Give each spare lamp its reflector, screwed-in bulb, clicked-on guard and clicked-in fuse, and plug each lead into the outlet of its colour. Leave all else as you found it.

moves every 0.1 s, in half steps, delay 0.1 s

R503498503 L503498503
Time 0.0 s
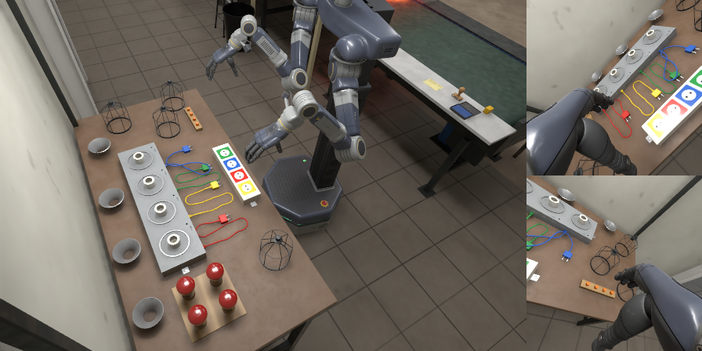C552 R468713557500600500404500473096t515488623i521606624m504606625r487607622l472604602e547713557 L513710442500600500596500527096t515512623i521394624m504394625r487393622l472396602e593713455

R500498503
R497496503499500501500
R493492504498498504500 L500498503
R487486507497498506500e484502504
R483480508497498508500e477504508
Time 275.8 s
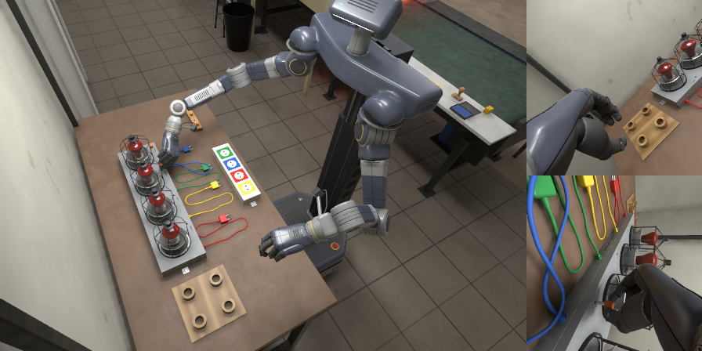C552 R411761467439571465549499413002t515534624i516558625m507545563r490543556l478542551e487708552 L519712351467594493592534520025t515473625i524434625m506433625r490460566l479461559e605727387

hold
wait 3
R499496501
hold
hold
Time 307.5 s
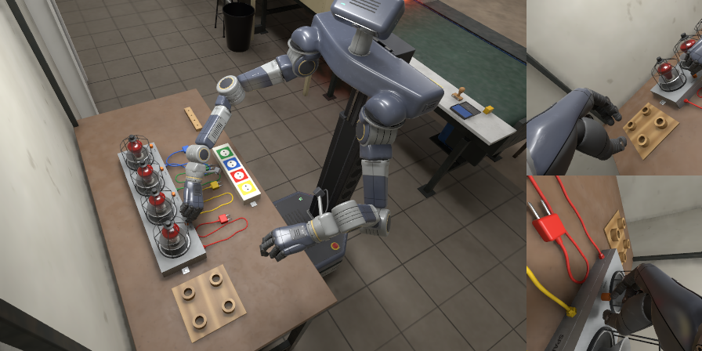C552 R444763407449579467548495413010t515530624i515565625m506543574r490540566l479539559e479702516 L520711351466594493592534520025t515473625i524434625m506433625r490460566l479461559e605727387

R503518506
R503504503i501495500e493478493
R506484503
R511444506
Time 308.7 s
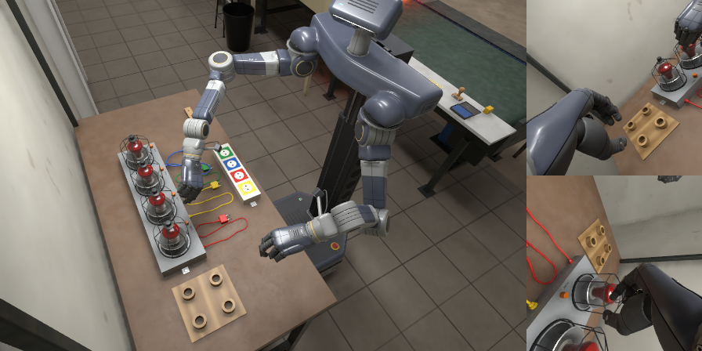C552 R446733408450581470549498413009t515530624i515563625m506544574r490540566l479539559e472678520 L519712351467594493592534520025t515473625i524434625m506433625r490460566l479461559e605727387

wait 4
R503500503
hold
hold
hold
R501500501 B499501498
B497505491
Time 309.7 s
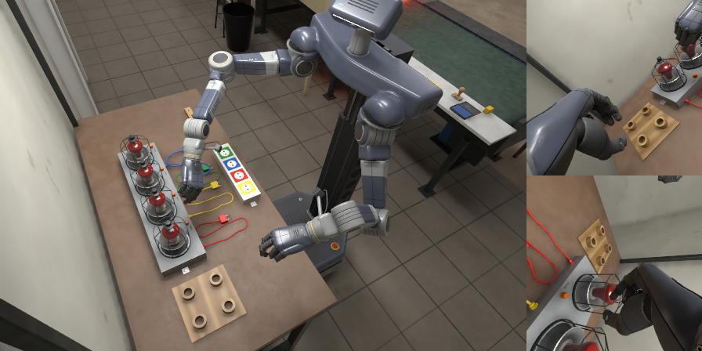C552 R446733408450581470549498413009t515530624i516563625m506544574r490540566l479539559e472678520 L519712351467594493592534520025t515473625i524434625m506433625r490460566l479461559e605727387

B495511482
B492516472
B489521463
B486527454
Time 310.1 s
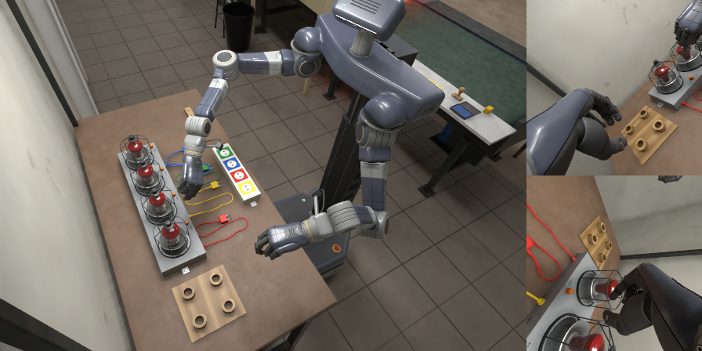C552 R446734413448581473544498410009t515530624i516563625m506544574r490540566l479539559e477678524 L515711353466594495593534515025t515473625i524434625m506433625r490460566l479461559e604727384

B484532447
B483535440
B482538434
B481541429
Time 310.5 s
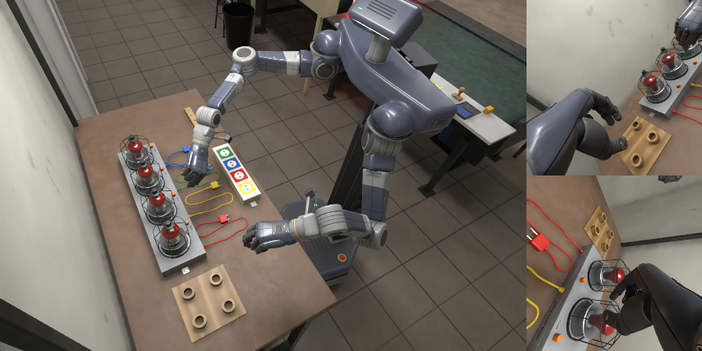C552 R448733428444581481529498404009t515530624i516563625m506544574r490540566l479539559e496678532 L507711357466594500594534500025t515473625i524434625m506433625r490460566l479461559e599727374

B479544426
B479546423
B479547421
B479546420
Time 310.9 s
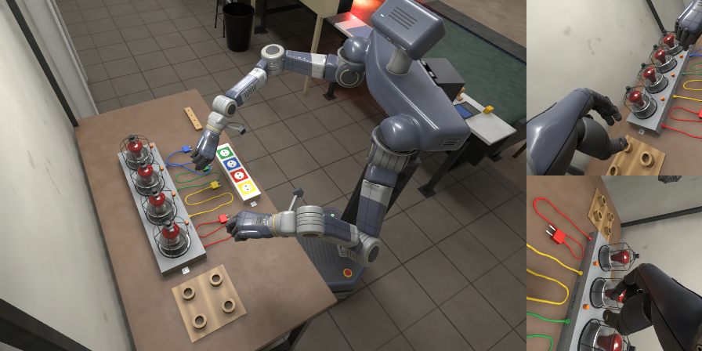C552 R454733449442581494507498400009t515530624i516563625m506544574r490540566l479539559e525679539 L495711366467594508592534479025t515473625i524434625m506433625r490460566l479461559e589727362

B478546421
B479545424
B480543427
B481540431
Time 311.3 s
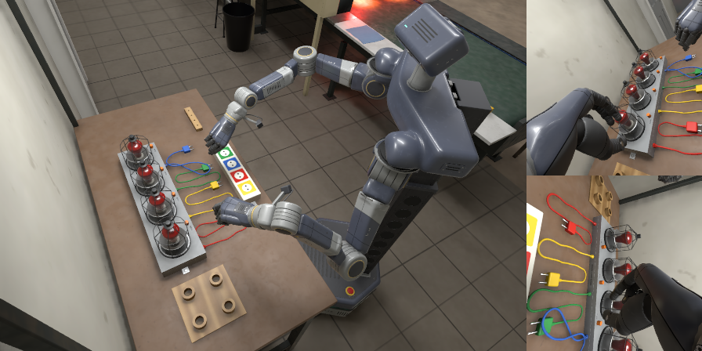C552 R465733468442581509482498402009t515530624i516563625m506544574r490540566l479539559e556679539 L486712378470594516584534457025t515473625i524434625m506433625r490460566l479461559e575727351

B482537436
B484534442
B486530450
B487524458
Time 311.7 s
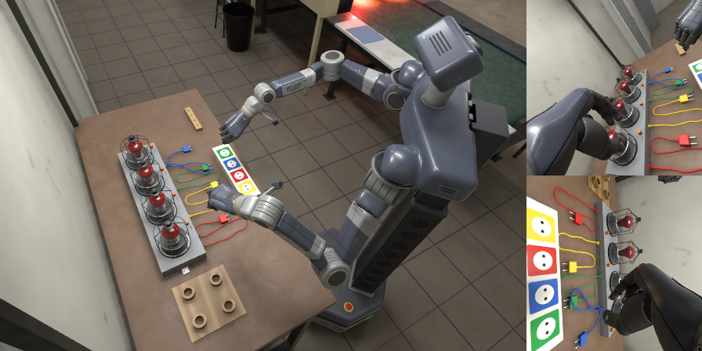C552 R477733480445581519465498406009t515530624i516563625m506544574r490540566l479539559e581679533 L480712388473594521575534443025t515473625i524434625m506433625r490460566l479461559e562727346

B490519466
B493514475
B495509485
B498503494
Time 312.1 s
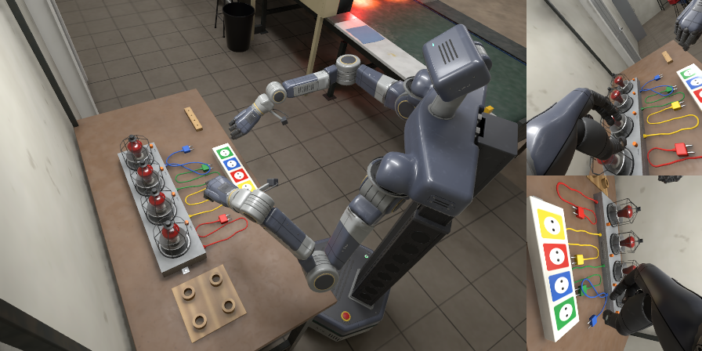C552 R486733488447581526453498412009t515530624i516563625m506544574r490540566l479539559e594679528 L478711396476594524567534434025t515473625i524434625m506433625r490460566l479461559e555727344

hold
hold
hold
hold
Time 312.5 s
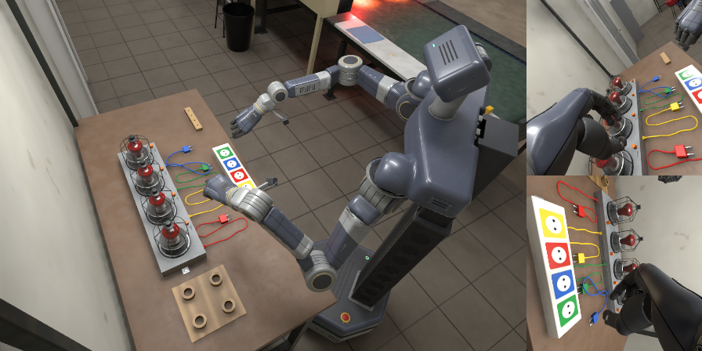C552 R487734489448581526452498412009t515530624i516563625m506544574r490540566l479539559e595679527 L478712397476594525566534433025t515473625i524434625m506433625r490460566l479461559e554727344

hold
R514496509499506499500 L501510513499502499500t500507499i500492500m500492500
R526494519494512497500 L496524531497504497500t500510499i500489500m500489500
R544490535490520495500 L492540549493508496500t500509500
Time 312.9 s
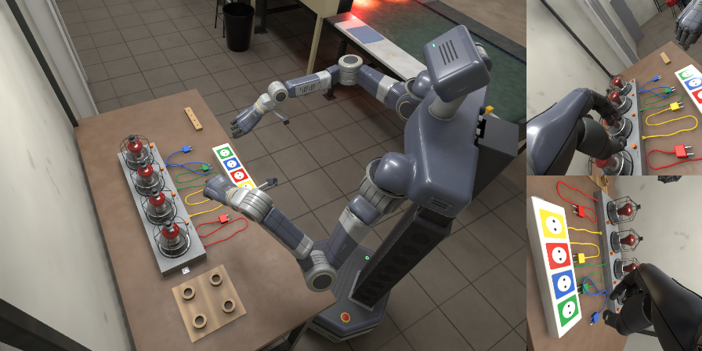C552 R488733489449581527451498413009t515530624i516563625m506544574r490540566l479539559e596678528 L477713398477594524566534433028t515475625i524432625m506431625r490460566l479461559e554727344

R561488547486526494500e549468534 L488554563492510494500
R571486551483530494500 L487562570490510493500
R574484552482532492500 L487564573490510493500
R572486553482532492500e569470529 L485566575490512493500
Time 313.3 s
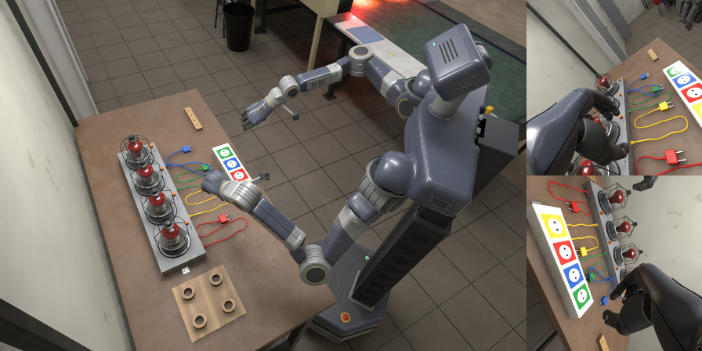C552 R498732497456585528438493422009t515530624i516563625m506544574r490540566l479539559e607671535 L475722409482596521563527427046t515484625i524423625m506422625r490460566l479461559e551727349

R572486553482530495500 L484566573490512493500e465492527
R572486553482530495500 L484566573490510493500e467484532
R573484554482532498500 L484564573490510495500
R575484556482532498500 L485566575490512495500
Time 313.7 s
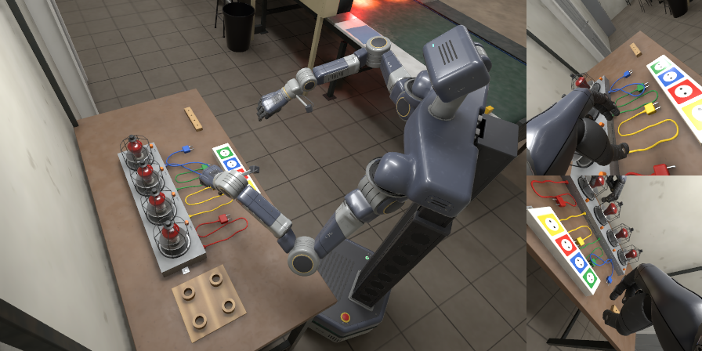C552 R516728511467591524419486443009t515530624i516563625m506544574r490540566l479539559e623665541 L471739427492599514557516419046t515484625i524423625m506422625r490460566l479461559e544725355

R573482557480530499500 L485566575490512495500
R572482556482530501500 L485566575490510495500
R573482557483532502500e586494495 L484568573490510495500
R572478559482532504500e587494490 L485570566490510495500
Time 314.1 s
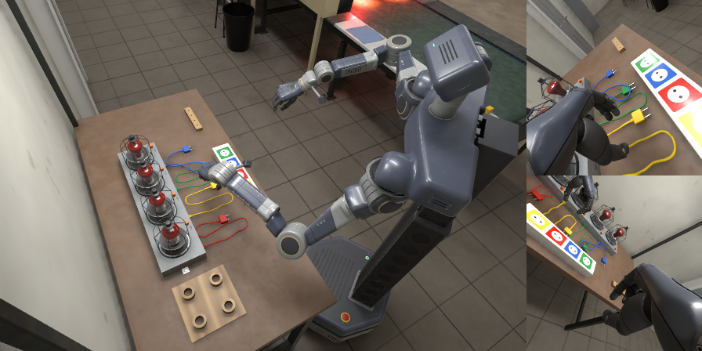C552 R532725523472594518408479466009t515530624i516563625m506544574r490540566l479539559e644664543 L467755443497600506550507414046t515484625i524423625m506422625r490460566l479461559e537721366

R570476560480530505500e584498484 L489570555493508496500
R568474563481530507500 L493568531496504498500
R565470565484530507500 L497562508
R560466564486530508500e569504474 L501542499
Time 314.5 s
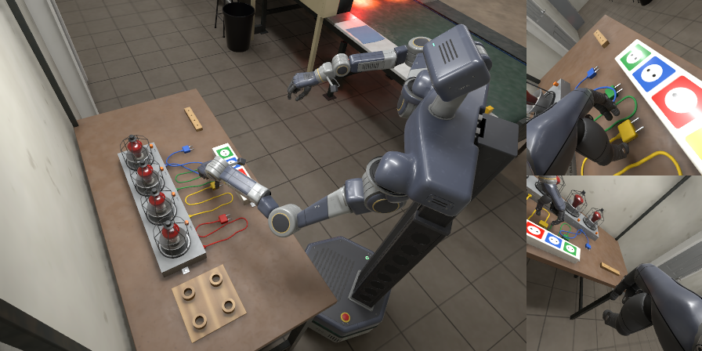C552 R547720537471595511404472493009t515530624i516563625m506544574r490540566l479539559e664663540 L465771455501600499545499411046t515484625i524423625m506422625r490460566l479461559e532717379

R554464559486528508500e556502475 L502520496
R540470548488522508500e537506481
R525480532494514505500e524504488
R511490514497506503500e507502496
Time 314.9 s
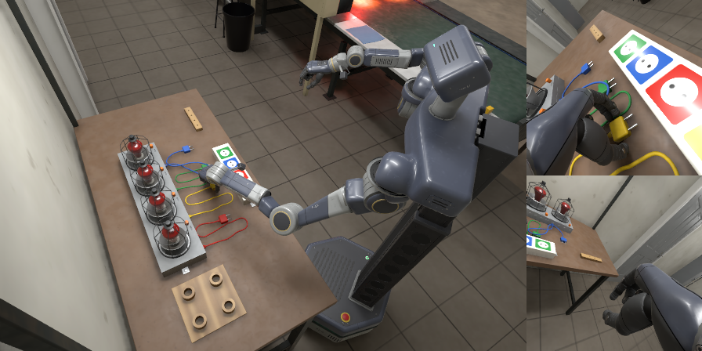C552 R558713549468594507407467514009t515530624i516563625m506544574r490540566l479539559e677665534 L465776455500600500545500411046t515484625i524423625m506422625r490460566l479461559e533718381

R503496503 Lm500501500
hold
hold
hold
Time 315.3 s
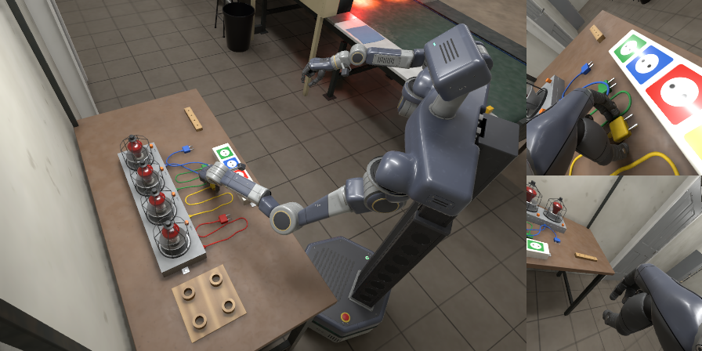C552 R560712552466594506408466519009t515530624i516563625m506544574r490540566l479539559e678665533 L465777455500600500545500411046t515484625i524423625m506423625r490460566l479461559e533717381

hold
R499498496 Lm500500501
hold
R499496496
hold
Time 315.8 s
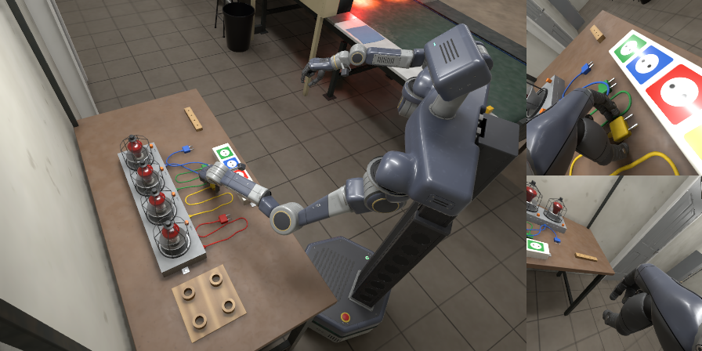C552 R560712552466594507408466518009t515530624i516563625m506544574r490540566l479539559e678665533 L465776455500600500545500411046t515484625i524423625m506423625r490460566l479461559e533717381

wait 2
Lt500494500i500505500m500506500
L503504497500498500500
Li500505500
Lt500495499i500504500m500506499
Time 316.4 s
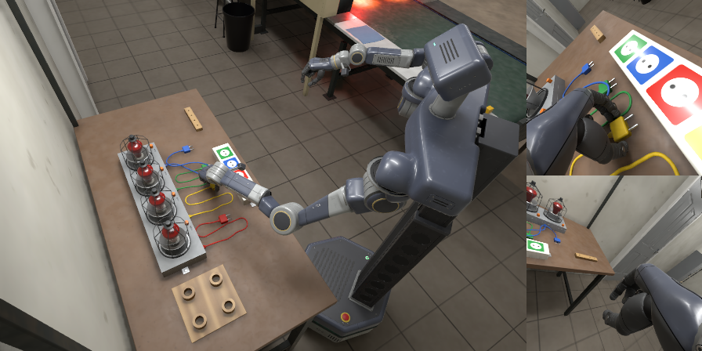C552 R560711552466594507408466518009t515530624i516563625m506544574r490540566l479539559e678665533 L465776455500600500545500411041t515481625i524426625m506424626r490460566l479461559e533718381

Li500504500
Lt500496500i500504500m500506500
L502502496t500501500i500499500m500505500
Lm500505500
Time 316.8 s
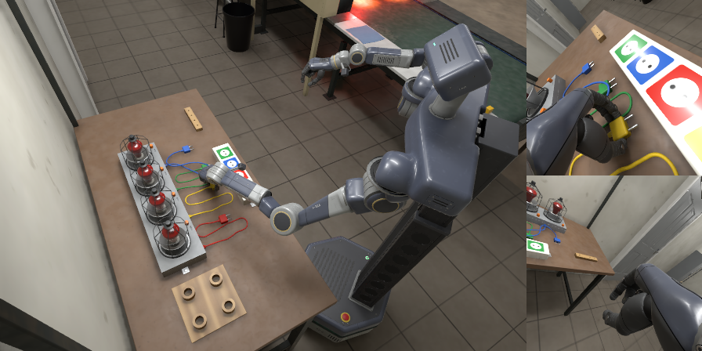C552 R560711552466594507408466518009t515530624i516563625m506544574r490540566l479539559e678665533 L465777455499600500546501411033t515477624i524430625m506428625r490460566l479461559e533718381

Lm500503500
Lt501488498i499506499m500506498r500500499
Lt502478495i499512498m499511496r500500497l500499498
Lt503471490i498515496m499515494l501500497
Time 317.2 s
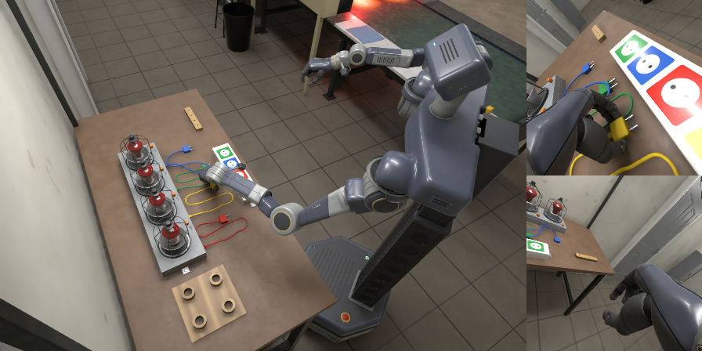C552 R560711552466594507408466518009t515530624i516563625m506544574r490540566l479539559e678665533 L465776455500600500546501411032t515477624i524430625m506429626r490460566l479461559e533718381

Lt503472491r500500497l501499497
Li498515496r500500497l501499497
Lr500500497
Lt503472490r500500497l500500498
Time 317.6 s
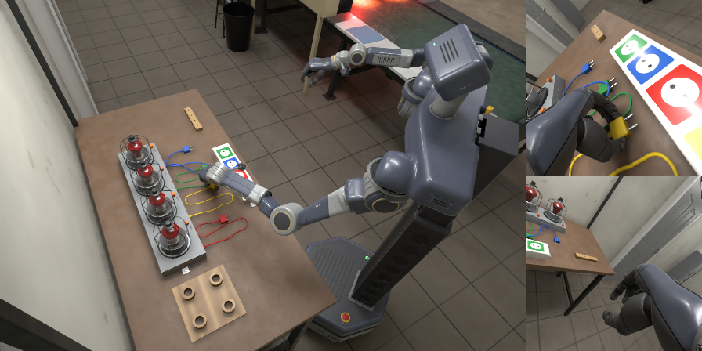C552 R560711552466594507408466518009t515530624i516563625m506544574r490540566l479539559e678665533 L465777455500600500546500411029t515475624i523431625m506430625r490460562l479460556e533718381

hold
L503496497m500515495r500499497l500500498
L503486497
L503450497
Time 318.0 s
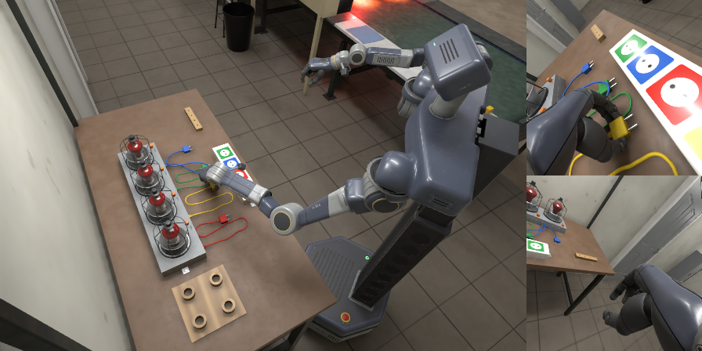C552 R560711552466594507408466518009t515530624i516563625m506544574r490540566l479539559e678665533 L465776455500600500546500411029t515475624i523431625m506430625r490460559l479460553e533718381

L504414499498500504500r499499499l500499499
L518416496492500515500e494496470
L534440495487500527500
L540466495482498531500r500499499l500499499
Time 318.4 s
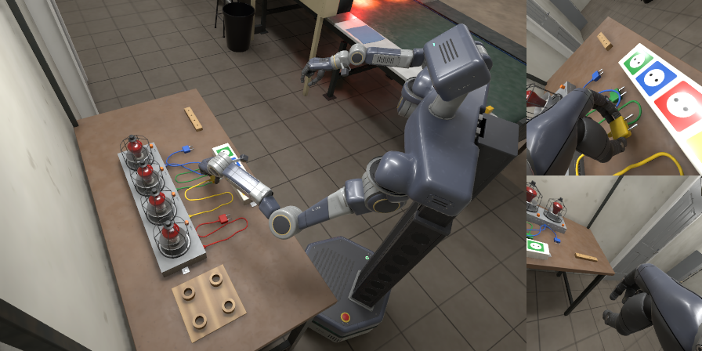C552 R560711552466594507408466518009t515530624i516563625m506544574r490540566l479539559e678665533 L466762455495600497546500411029t515475624i523431625m507430625r490458557l478459552e532717376

L538482497484498532500
L538490497484500532500
L540492495481500532500
L540492495482500533500
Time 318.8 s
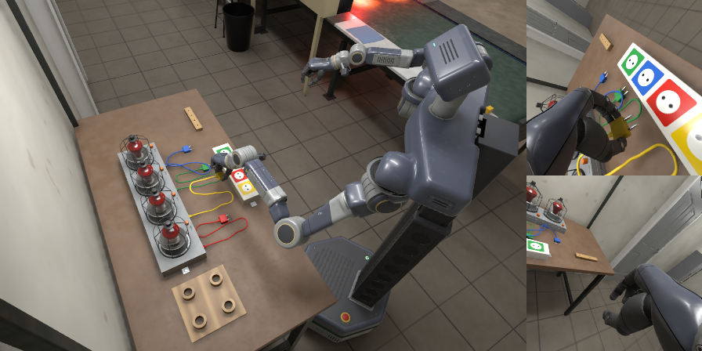C552 R560711552466594507408466518009t515530624i516563625m506544574r490540566l479539559e678665533 L474757454471594485547500412029t515475624i523431625m507430625r490458556l478458551e537722371

L537492495484500532500
L537494495484498532500
L537494495482498533500e517516503
L538494494481500532500e514512503
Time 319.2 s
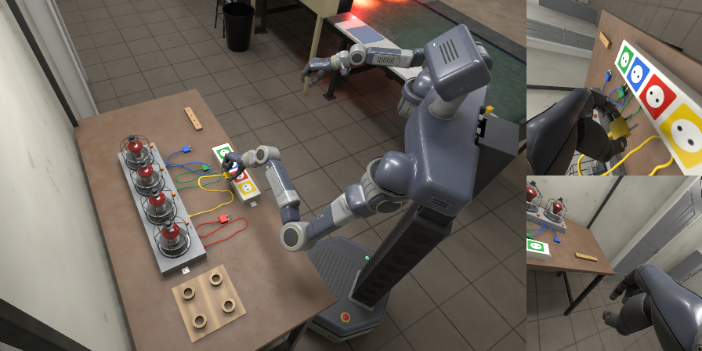C552 R560711552466594507408466518009t515530624i516563625m506544574r490540566l479539559e678665533 L481755453449582473547500412029t515475624i523431625m507430625r490458556l478458551e543727370

L538494494481500532500e515512505
L537494495482498533500
L537494495484498532500
L536494494484500532500
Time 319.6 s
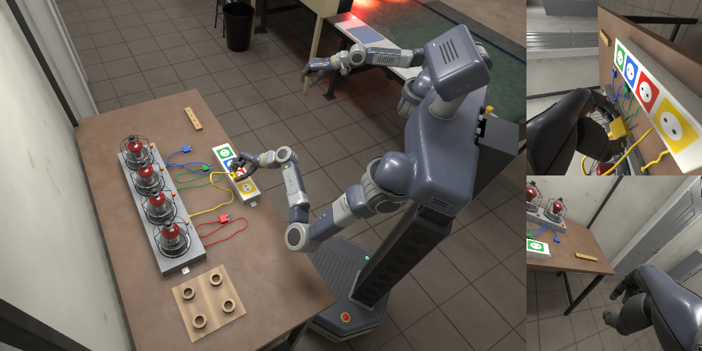C552 R560711552466594507408466518009t515530624i516563625m506544574r490540566l479539559e678665533 L489753452431562462548500412029t515475624i523431625m507430625r490458556l478458551e547730371

L536494491481500532500
L536496491481498532500
L533500494482498533500
L528508495482498533500
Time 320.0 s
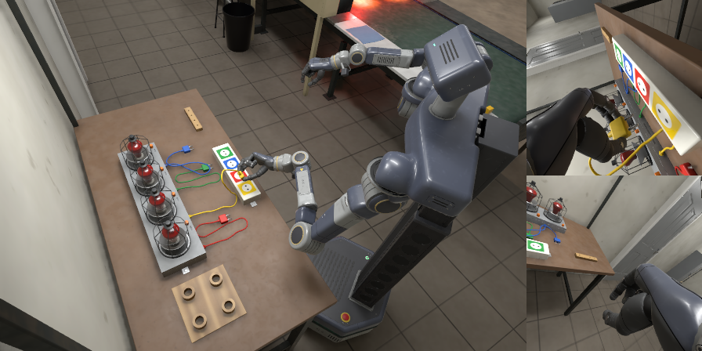C552 R560711552466594507408466518009t515530624i516563625m506544574r490540566l479539559e678665533 L495751451420541456548500412029t515475624i523431625m507430625r490458556l478458551e550733372

L523520495481498532500e500500517
L513538496482500531500e498500521
L506548497485500528500
L503538497490500518500
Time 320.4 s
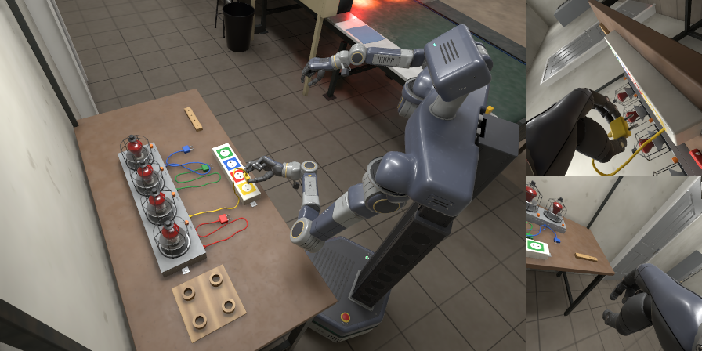C552 R560711552466594507408466518009t515530624i516563625m506544574r490540566l479539559e678665533 L501755450413510452549500413029t515475624i523431625m507430625r490458556l478458551e551733376

L502522496494500508500
L502510496
hold
L500500497501500499500
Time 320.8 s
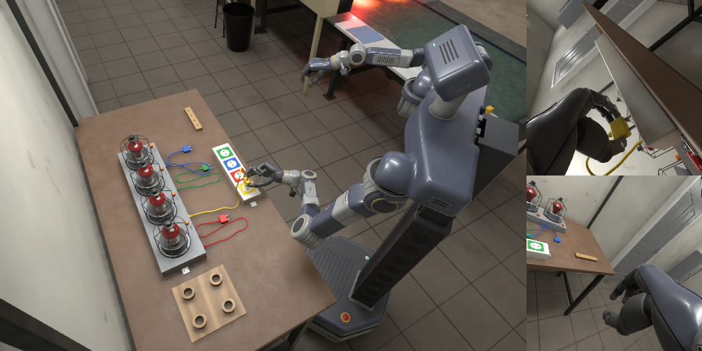C552 R560711552466594507408466518009t515530624i516563625m506544574r490540566l479539559e678665533 L501761450413499451549500413029t515475624i523431625m507430625r490458556l478458551e551734379

hold
hold
L501498499501502501500
L501500499504502502500
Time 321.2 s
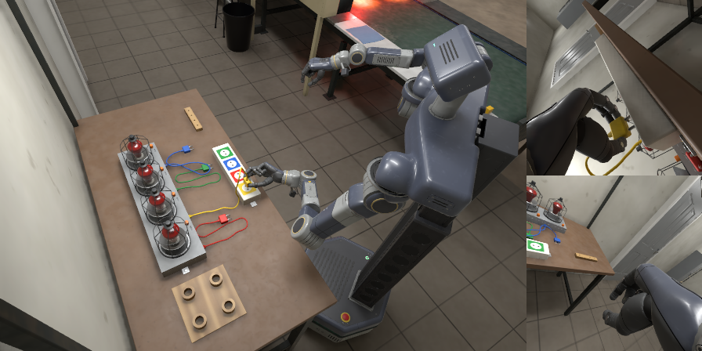C552 R560711552466594507408466518009t515530624i516563625m506544574r490540566l479539559e678665533 L501761450413500451549500413029t515475624i523431625m507430625r490458556l478458551e551734379

L500502497
L500504497
L500510497
L502514496
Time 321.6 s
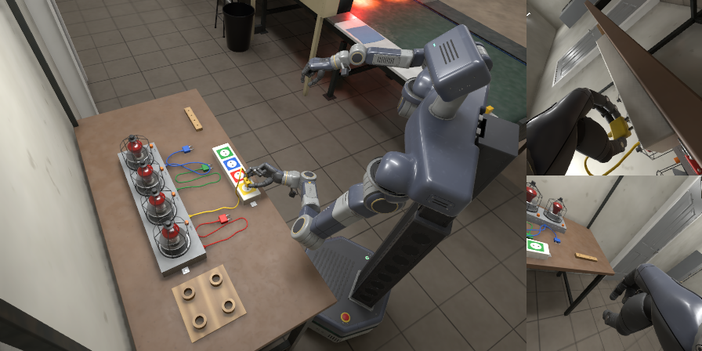C552 R560711552466594507408466518009t515530624i516563625m506544574r490540566l479539559e678665533 L501762450412500452548502412029t515475624i523431625m507430625r490458556l478458551e552734378

L503516497
L501518499
L500520497
L500522494
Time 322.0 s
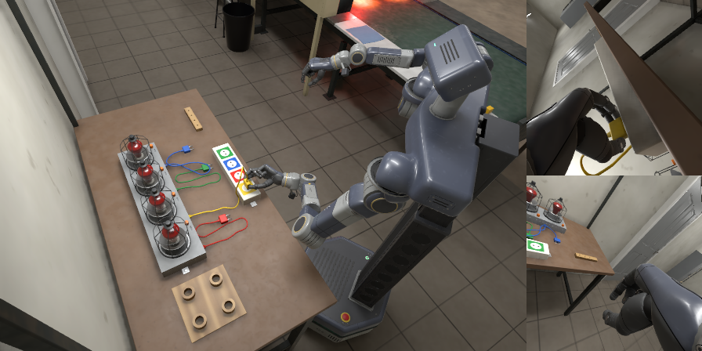C552 R560711552466594507408466518009t515530624i516563625m506544574r490540566l479539559e678665533 L501765450412500452548502412029t514475624i523431625m506430625r490458556l478458551e552734380

hold
L502510496
hold
hold
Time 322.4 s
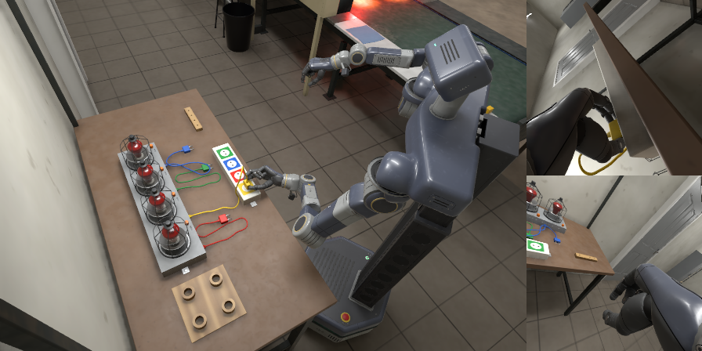C552 R560711552466594507408466518009t515530624i516563625m506544574r490540566l479539559e678665533 L501766450412500452548502412029t512475624i523431625m506430625r490458556l478458551e553735380

L502504496499500499500t505478494i499511497m500512496
L502500496500500500500t502493499i500504499m500504499
L502498496t500501500i500499500m500499500
R502498496 Lt499502500i500498500m500498500
L502492496t500503500i500497500m500497500
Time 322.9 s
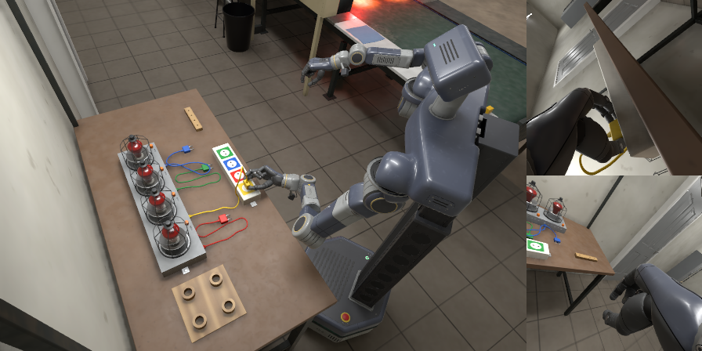C552 R560712552466594507408466518009t515530624i516563625m506544574r490540566l479539559e678665533 L501766450412499452548502412031t513476624i523430625m506429626r490458556l478458551e553735380

L500482497t500504500i500496500m500496500
L500470497t501505500i500495500m500496500r500500503l500502504
L502464496t502503500i500498500m500498500r500501504l500501503
L505470485m500500499r500500505l501502505
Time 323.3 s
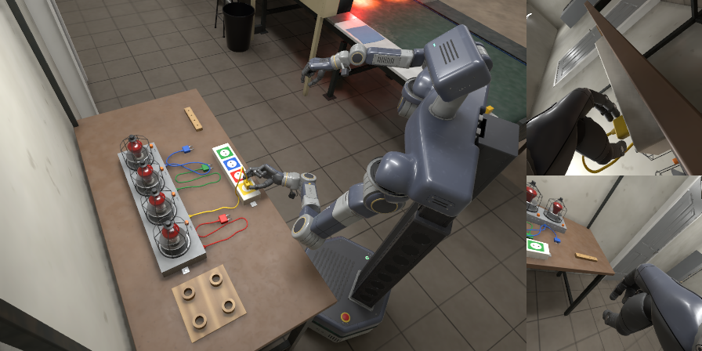C552 R560711552466594507408466518009t515530624i516563625m506544574r490540566l479539559e678665533 L501763450412500452548502412039t513479624i523426625m506425626r490458556l478458551e552734379

L505480473r500500504l501500503
L506498475r500500503l500500503
L506514483r500500502l500500502
L505522490r500500502
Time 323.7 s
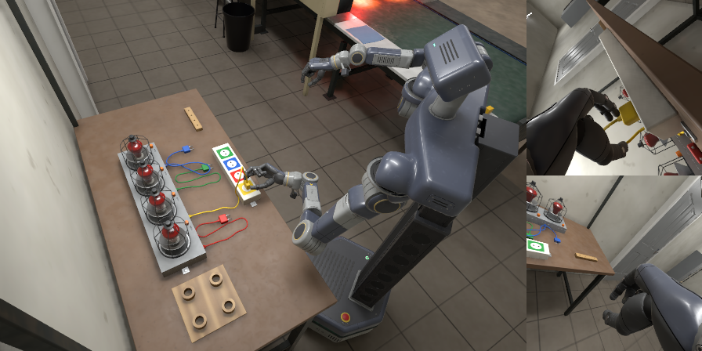C552 R560711552466594507408466518009t515530624i516563625m506544574r490540566l479539559e678665533 L502758446412500452548502412042t514481624i523425625m506424625r490458562l478460557e553735373

L505526490i501501500l500500501
L505528490i502502500m500501500r500501501l501500501
L503532489m500502500r500501501
L502534490i504505499m500503500
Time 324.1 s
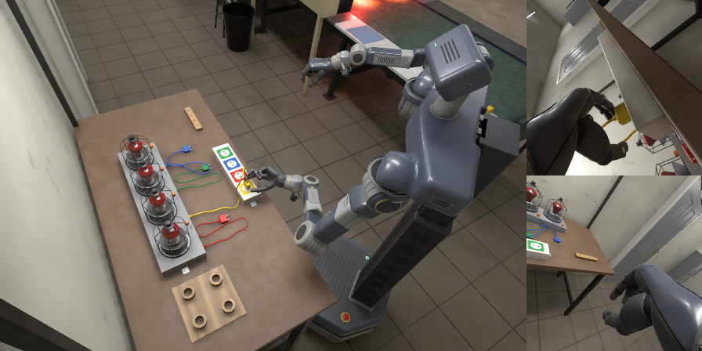C552 R560711552466594507408465518009t515530624i516563625m506544574r490540566l479539559e678665533 L503761445412498453547505412045t514481624i520421626m506422625r490458564l478460558e554735373

L502536490m500504500r500501501l500501501
Li506507500m501504500
Li507507500m501505500
Li508508500
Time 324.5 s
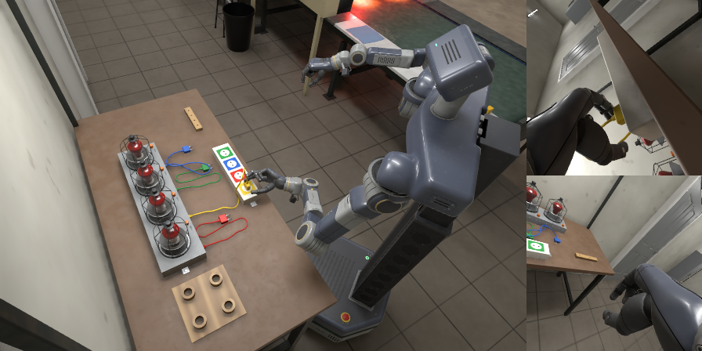C552 R560711552466594507408465518009t515530624i516563625m506544574r490540566l479539559e678665533 L503762445412498453547507412045t514482624i518421625m506422626r490460566l479461559e554735373

Li508509499m501506499
Li508510499
L503526492t501502500i509508499m501504499
L503520492e497498500
L504514493t500502500i509508499
L511504500i509509499m500504499
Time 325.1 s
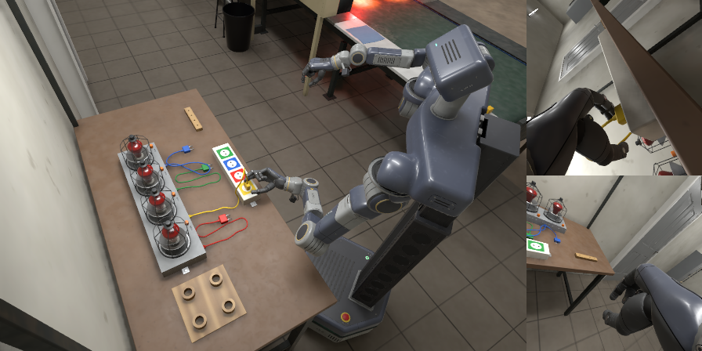C552 R560711552466594507408465518009t515530624i516563625m506544574r490540566l479539559e678665533 L503762445412498453547507412046t515483624i520421625m507423626r490460566l478461560e553735373

L524492508
L555482523496500490500i507509499m499503498
L578470533499502487500
L549442517506502480500i501501500m499499500
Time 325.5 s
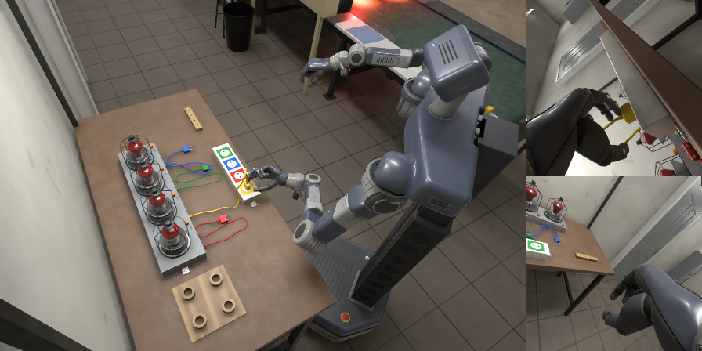C552 R559712552466594507408466518009t515530624i516563625m506544574r490540566l479539559e678665533 L507759447412501452548504413042t515484624i529428625m507426625r490460566l479461560e554736375

L503422492514502471500i496494501m500497501
L478414477516502468500i495493501m500497501e485490464
L475414474516502468500e484488474
L475414474516502468500i497498500e485490487
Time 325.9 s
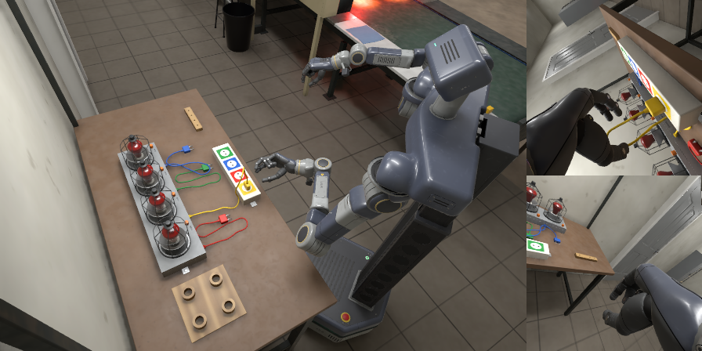C552 R560711552466594506408465518009t515530624i516563625m506544574r490540566l479539559e678665533 L513747448413519454548502412044t515484624i528426625m507424625r490460566l479461560e554735372

L477414475516502468500i498499500e482490498
L475418474516500468500e474484505
L473424471516500468500e467478506
L463440464516502468500
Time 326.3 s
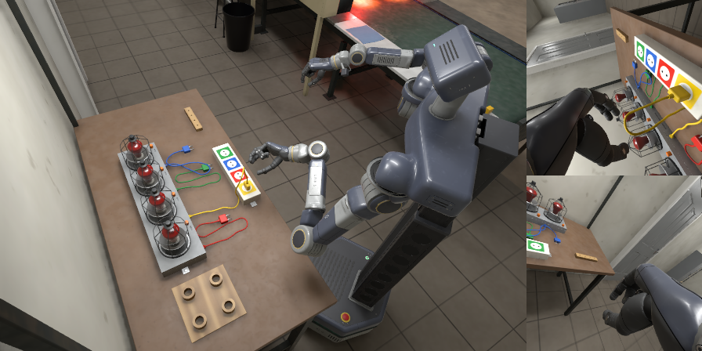C552 R560711552466594507408466518009t515530624i516563625m506544574r490540566l479539559e678665533 L506727443422548460547501412046t515484624i524423625m507423625r490460566l479461560e550733370

L455458455516502468500
L448476448516502468500
L445494445518502467500
L446512446518500467500
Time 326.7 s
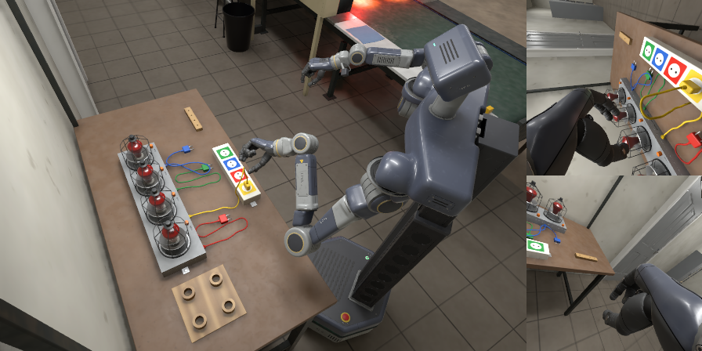C552 R560712552466594507408466518009t515530624i516563625m506544574r490540566l479539559e678665533 L497718434437570468546501411046t515484624i524423625m507423625r490460566l479461560e545729368

L453530453516500468500
L464550462516502468500
L471566469516502468500
L474574475516502468500
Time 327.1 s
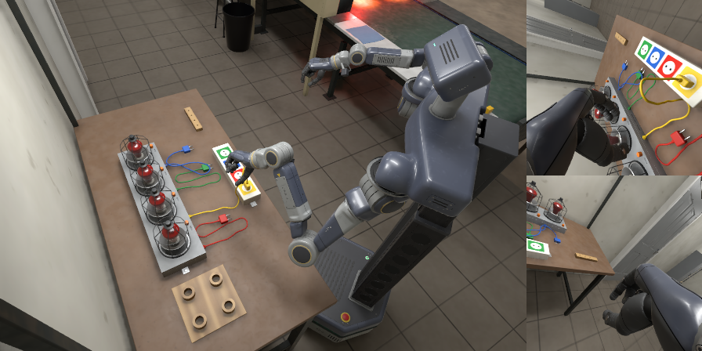C552 R560711552466594507408466518009t515530624i516563625m506544574r490540566l479539559e678665533 L487725424457588479545501411046t515484624i524423625m507423625r490460566l479461560e548730362

L475578477516500468500
L478578477516500468500
L478580477515502466500
L477580478515502466500
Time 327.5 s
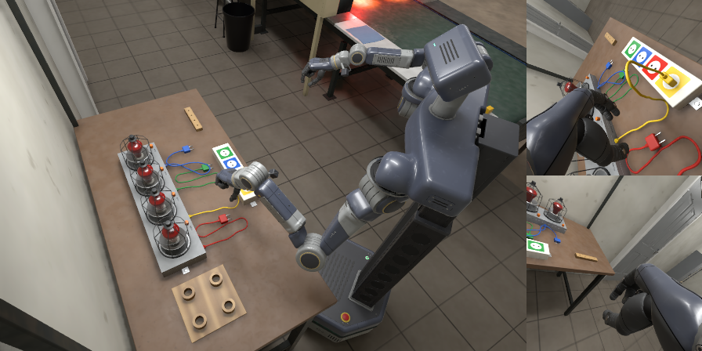C552 R560711552466594507408466518009t515530624i516563625m506544574r490540566l479539559e678665533 L482742420480598491545500411046t515484624i524423625m507423625r490460566l479461560e553733360

L477580478516500468500e490494493
L479582478516500471500
L481584480512500475500
L489582488508500485500
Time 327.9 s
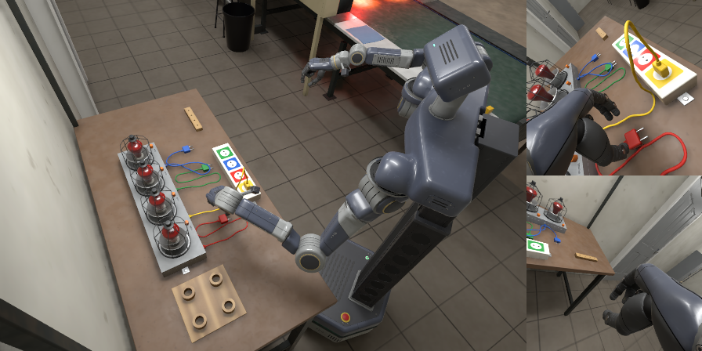C552 R560712552466594507408466518009t515530624i516563625m506544574r490540566l479539559e678665533 L478761416505600503544500410046t515484624i524423625m507423625r490460566l479461560e551732360

L497572494503500494500
L503548497
L501522499
hold
